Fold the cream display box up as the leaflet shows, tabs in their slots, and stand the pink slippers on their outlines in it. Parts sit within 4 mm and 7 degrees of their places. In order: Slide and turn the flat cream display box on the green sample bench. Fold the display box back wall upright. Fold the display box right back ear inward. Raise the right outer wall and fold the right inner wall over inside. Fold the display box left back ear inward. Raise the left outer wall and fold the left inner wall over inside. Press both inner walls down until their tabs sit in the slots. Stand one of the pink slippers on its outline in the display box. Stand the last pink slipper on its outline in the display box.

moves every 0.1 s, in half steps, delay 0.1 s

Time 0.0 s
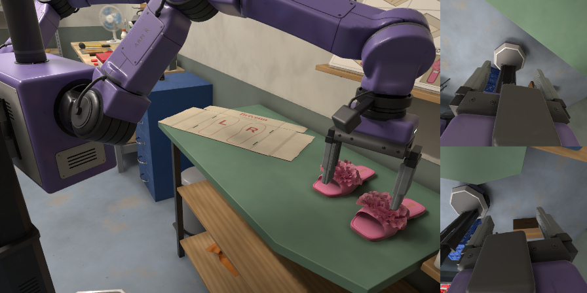C525 R562568353500600500577500436094e494496400 L459552502500600500577500436094e378504521

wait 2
L503500505503498498500
L511502514507496493500
L522504524515492486500
L534504535521490477500
L547500543525488469500
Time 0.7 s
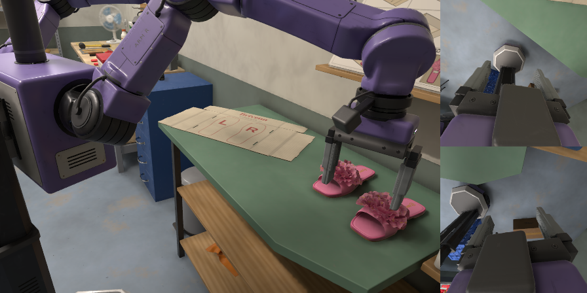C525 R562568353500600500577500436094e494496400 L461552504504600504578500438094e377504521

L558494553530486462500
L570486557534486454500
L580476558535486444500e489494498
L591464553536488434500e486492497
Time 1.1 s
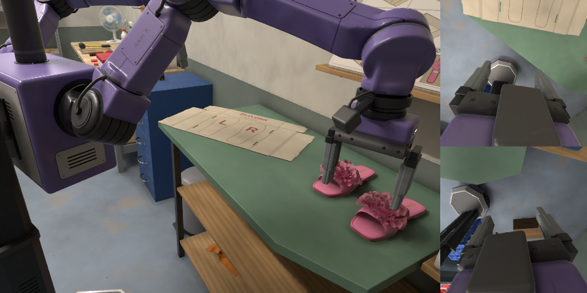C525 R562568353500600500577500436094e494496400 L470551512523595521582493443094e376504521

L597448542533494426500e483492496
L600434526529502419500e483494499
L601420506524512415500e482494502
L599408484518522414500e479496504
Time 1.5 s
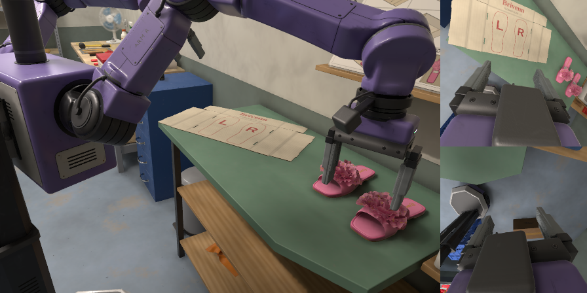C525 R562568353500600500577500436094e494496400 L485544518555575537577472443094e374502521

L590402466514534415500e477500508
L574400449512548419500e473506513
L555406434512560426500e468512521
L531420416511572436500e465514523
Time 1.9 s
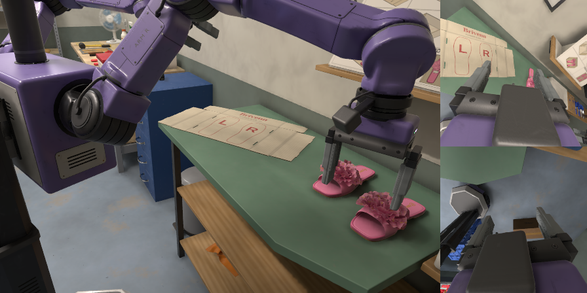C525 R562568353500600500577500436094e494496400 L499529513587540529548448429094e370503522

L505446397509580451500e464518526
L478480381511588469500e463518524
L451516372513592487500e464522526
L427554376515592505500e463522524
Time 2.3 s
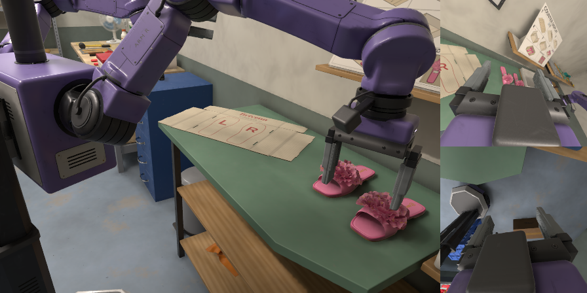C525 R562568353500600500577500436094e494496400 L501520500599516497506445417094e366504525

L403590387520588523500e465522523
L384622409525582539500e465522520
L368648436534572552500e464520518
L358664468540562562500e466520517
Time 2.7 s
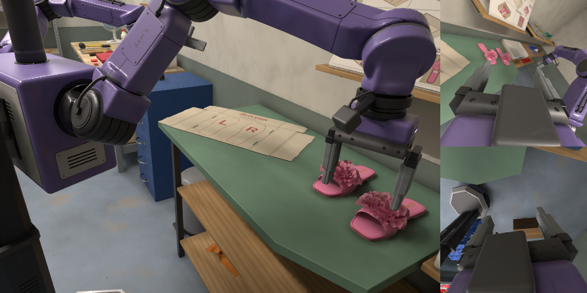C525 R562568353500600500577500436094e494496400 L486533481583527451467453418094e359508529

L354672502546550568500e469520515
L354668535551538572500e471518514
L356658565556528571500e472518511
L363644586561518568500e473516510
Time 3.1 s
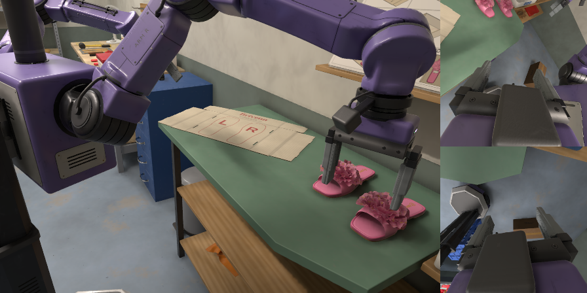C525 R562568353500600500577500436094e494496400 L467555479556559442460458419094e355511531

L371626603562510562500e477516508
L384604611562502555500e478514507
L399582616559496547500e480512506
L413564611558494541500e484510505
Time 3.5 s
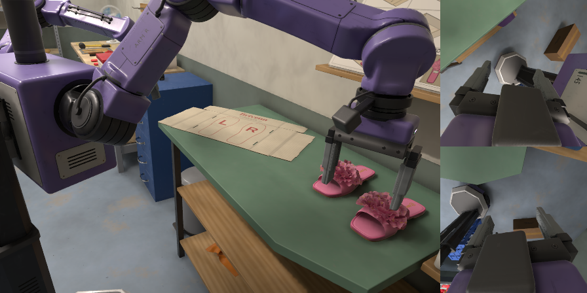C525 R562568353500600500577500436094e494496400 L445578495525591466466475409094e350514533

L426546603552494533500e488508503
L437534591546494527500e491508504
L452522576537494521500e492506503
L463514560530494516500e494504502
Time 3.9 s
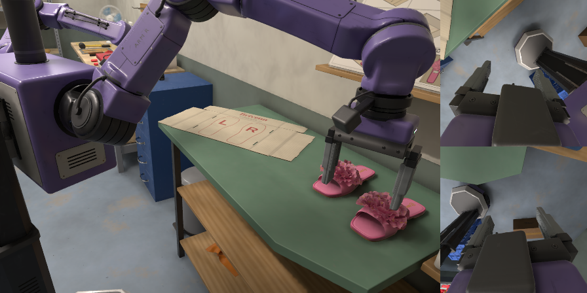C525 R562568353500600500577500436094e494496400 L433585511509599492472495404094e347516534

L477508541521494510500e498502501
L486504523
L495500510507498503500
hold
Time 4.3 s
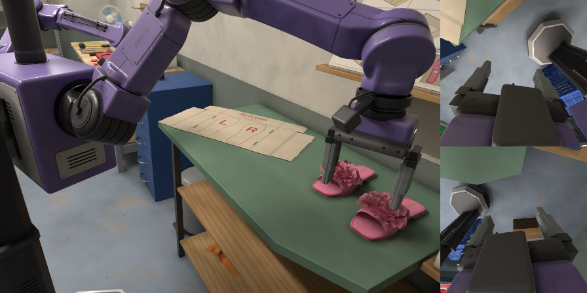C525 R562568353500600500577500436094e494496400 L430586518504600503474504403094e347516534

hold
hold
R499500503
R503502508
R506508520499498503500
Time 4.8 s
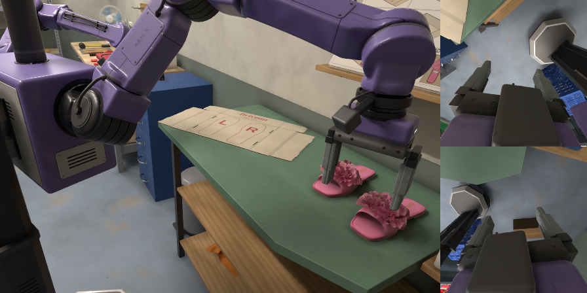C525 R562568354500600500577500436094e494496400 L429586518503600504474505403094e347516534

R513514535496498505500e503504508
R518522550494496506500e504504509
R523530569493494507500e503506512
R527536585491492508500e505508516
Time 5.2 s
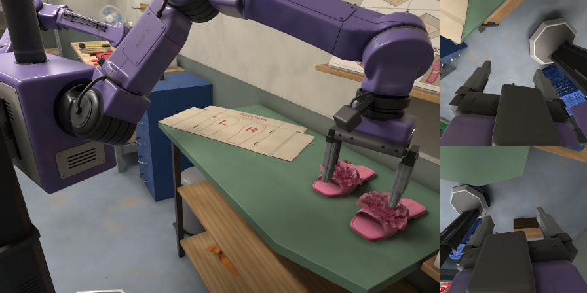C525 R564570359498600498577501437094e495496402 L429586518503600504474505403094e347516534

R530540605489492509500e508510519
R531544621488490508500e508510523
R531548640487488506500e507512526
R528550658487486501500e506512532
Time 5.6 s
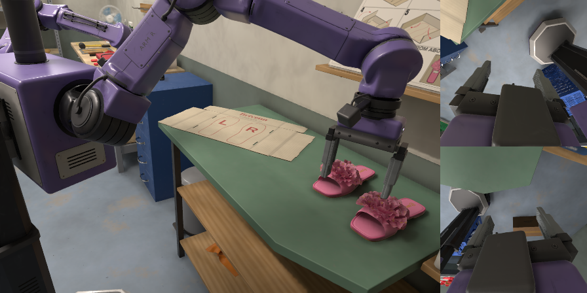C525 R569576375493599492580501440094e496498405 L429586518503600504474505403094e347516534

R522552677487484499500e505514533
R516550694488482496500e504514536
R506548711490482492500e504516536
R495544727494480487500e502516537
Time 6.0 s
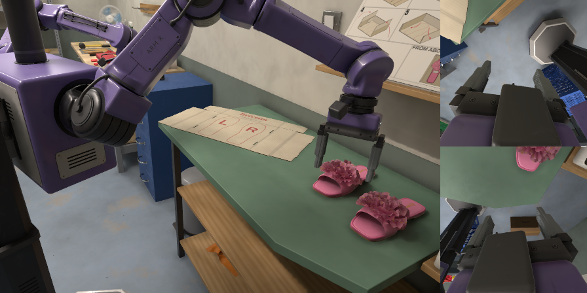C525 R572584402494599484585496447094e497501411 L429586518503600504474505403094e347516534

R482538741498480482500e501516538
R464530754506480480500e499514539
R447522763512480478500e498514537
R426512765519482478500e498516534
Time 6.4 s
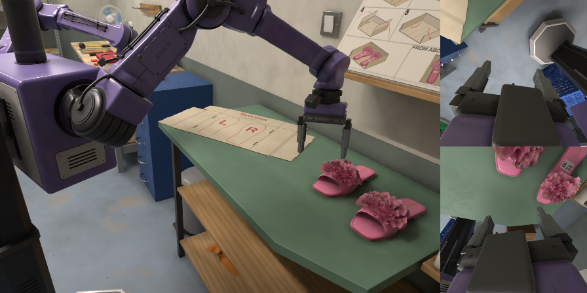C525 R570591438504598482589488457094e497503417 L430586518503600504474505403094e347516534

R405506754523486480500e501518531
R386500736526494485500e504518524
R373496709527500490500e511520517
R363494675527506497500e519524507
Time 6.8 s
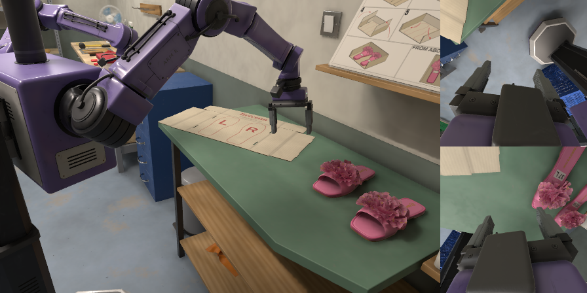C525 R556592477515599493591483461094e498506422 L429586518503600504474505403094e347516534

R358494637523510502500e527526497
R356494601519514507500e533530488
R358492568514514510500e537532481
R361490540509510511500e541536476
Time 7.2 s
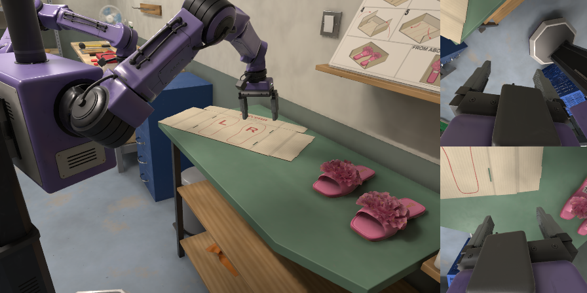C525 R534591499515599503588488455094e502510422 L429586518503600504474505403094e347516534

R370484520507506510500e542536473
R380478506505504508500e541536471
R395472496504502507500e536534472
R412466490506502506500e534532471
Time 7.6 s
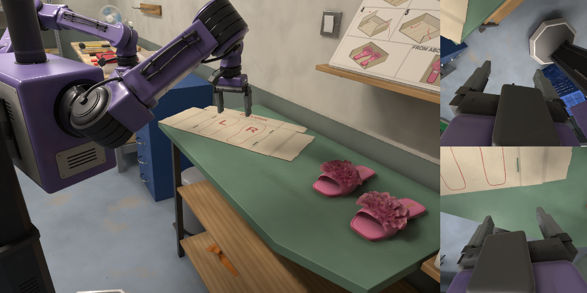C525 R514589503511599507587494451094e508516417 L429586518503600504474505403094e347516534

R430464488508500502500e529530472
R445464488509502499500e524526475
R459468488508502497500e519522481
R470472491506502498500e514516484
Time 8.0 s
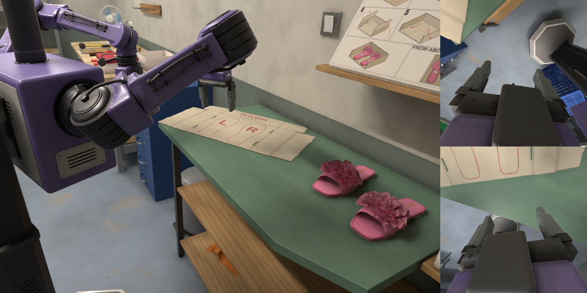C525 R504584502510599510587496451094e511519414 L429586518503600504474505403094e347516534

R481480493e510512489
R488488496502500499500e507508493
R493494497502500499500e502502496
Re501500497
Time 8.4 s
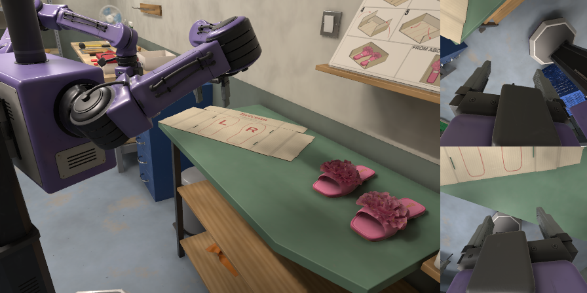C525 R500580501511599513586497450094e513521412 L429586518503600504474505403094e347516534

hold
hold
hold
B502500497
B509500486
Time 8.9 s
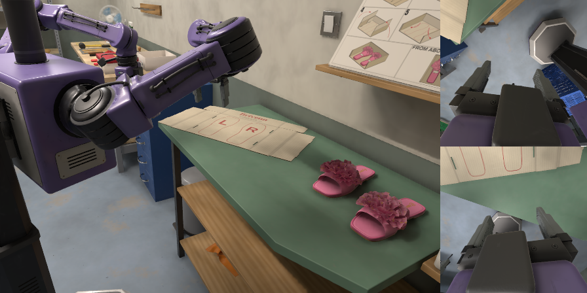C525 R500580501511598513586497450094e513521412 L429586518503600504474505403094e347516534

B520499469
R506502501 B532499450
B540498437
R510504501 L508504502 B545497430
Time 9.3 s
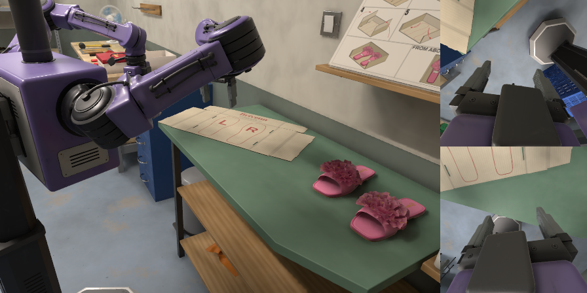C525 R512580496513598512581497442094e519521406 L444586520504600504465505406094e368516546

B545497428
L500498496500502500500 B542497436
R498498497 B534498448
B524499464
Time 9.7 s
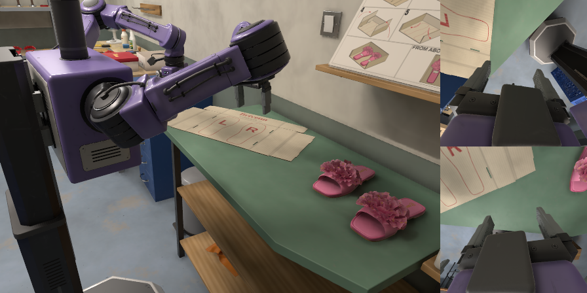C525 R538580484514599510569497427094e526521394 L475587521504600503448505415094e404516560

R496498500 B511500483
L493498500
R491496501
hold
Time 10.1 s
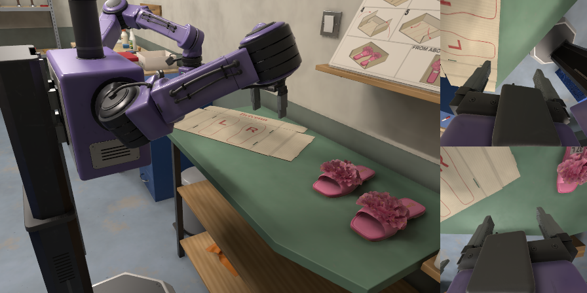C525 R544580481515599509565497424094e527521392 L483586520504600502444504418094e410516562

L501500502500498500500
hold
hold
hold
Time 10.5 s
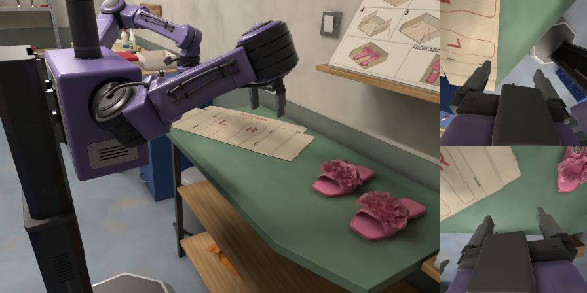C525 R543580481515598509565497424094e527521393 L482587520504600503444504417094e410516562

hold
hold
hold
R498520549505494497500 L506516553502500499460
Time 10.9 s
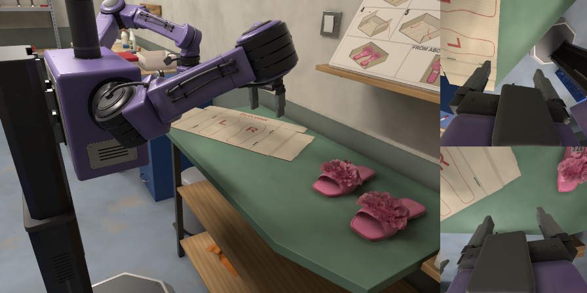C525 R543580481515598509565497424094e527521392 L482586520504600503444505417094e410516562

R495540599512488492500 L509530606505500497460
R491560644517484489500e509536606 L513544656508500497460e455560537
R491568666520482487500e505548618 L513552678509500496460
R490570669520482487500e499558620 L513554682509500496460
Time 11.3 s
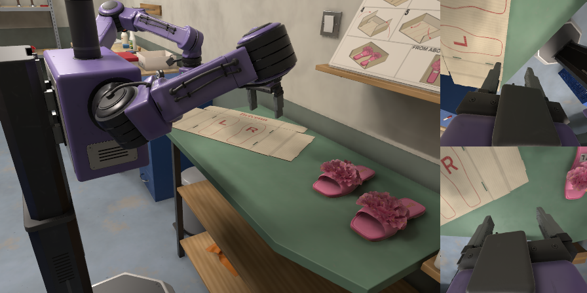C525 R543586494518597515569498428094e528525406 L484590535506600505444507417026e404523567

R491568666523480488500 L514552679511498495500
R490566664522480486500 L513550678511498495500
R489566667522480486500e467568622 L514550679511498495500
R489570667521482484500e455574625 L513554682511500495500
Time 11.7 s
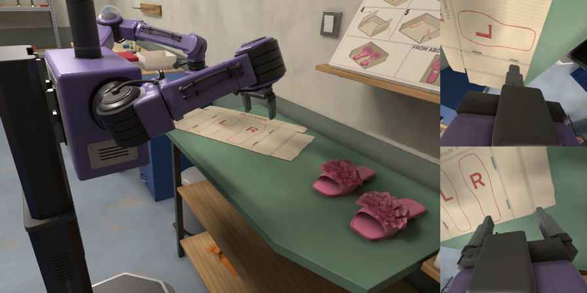C525 R542596520522594526576500435094e525534425 L487598562508599509445512417000e400531570

R490578664521482484500e444586620 L513562678509500496500
R493592643519484485500e438590607 L512578659509500496500
R492600617516488487500e434590590 L511588631509500496500
R494580575511492491500 L506574587
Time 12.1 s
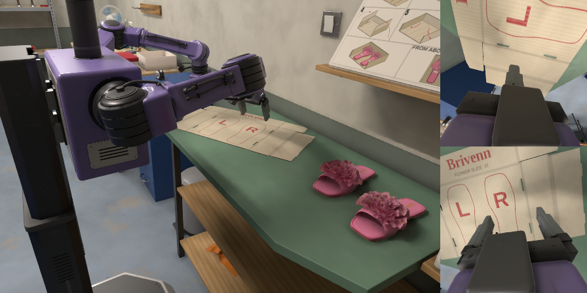C525 R541609544526589537582500443094e517547443 L489608589510599513445516418000e402537572

R497548540508496495500
R500518514505498497500 L502518518
hold
hold
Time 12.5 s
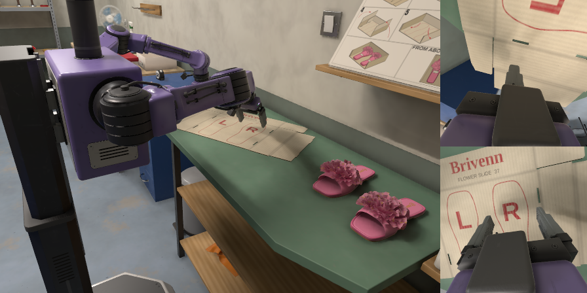C525 R540617551528587541583500445094e513552447 L489616597511598516445519418000e404540572

hold
R499522503 L500528500
R499544503 L500554500
R498556501 L500566500
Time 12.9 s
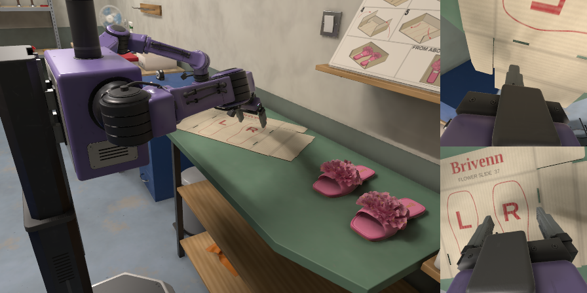C525 R540618551528587542583500445094e513553447 L489618597511598516446519418000e405540572

R498552501 L502560499
R498534494 L501538497
R493518485500502500500 L499520491500502500500
R487512465500506500500e528486473 L498508478500506500500e494506502
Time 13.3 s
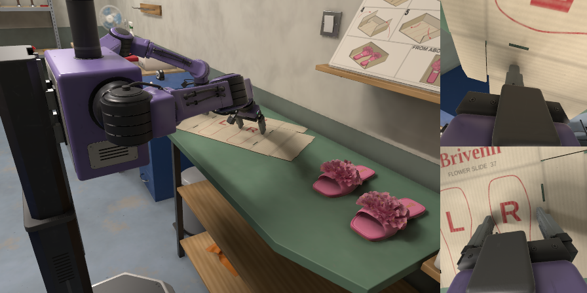C525 R540624551528586542583500445094e512556448 L490626597511598516446519418000e407542572

R481512448498510501500e539472461 L498508468498510501500e489508502
R478512436498514501500e542462454 L500508460498514501500
R475512428497514502500e537456454 L499508455498516501500
R473512425497516502500e533458455 L499508451498516501500
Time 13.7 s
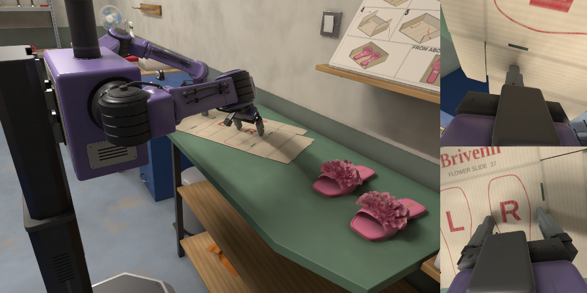C525 R537624544531586541580500440094e518550441 L489626593512598516442520421000e405543572

R473512425497516502500e528460458 L499508451498516501500
R471512426497516502500e524466460 L500508452498516501500
R471512426497516502500 L499508451498516501500
R471512426497514502500 L499508451498516501500
